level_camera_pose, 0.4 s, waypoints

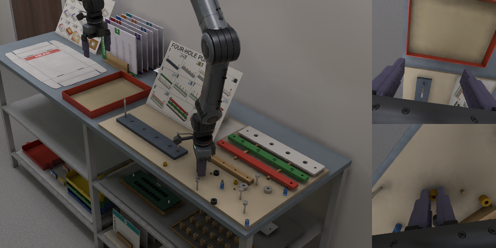R 77 1111 1464, 0 100 0, -14 0 99, 14. L -357 880 1984, 0 100 0, 74 0 67, 94. Base. Camera 1145, 1 53 85, 100 -2 0
R519778616500600500486500599014 L411720746500600500574500567094 B500500500

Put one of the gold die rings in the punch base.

R518763618500600500489500599000
